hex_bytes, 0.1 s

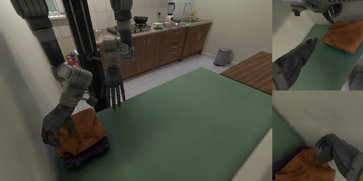R -274 418 255, -8 99 -9, -60 -12 -79, 30, tips 15 25 124, 21 69 125, 4 69 125, -12 70 122, -28 72 109. L -122 392 470, 0 100 0, -12 0 99, 30, tips 56 -104 74, 26 -143 97, 5 -154 102, -17 -145 97, -39 -121 88. Base. Camera 1354, -1 61 79, 100 2 0

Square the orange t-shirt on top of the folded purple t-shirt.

7D282480E7E77F18CAB0C800800800800800800800800800800800800800800800800800800800800800B1B800800800800800800800800800800800800800800800800800800
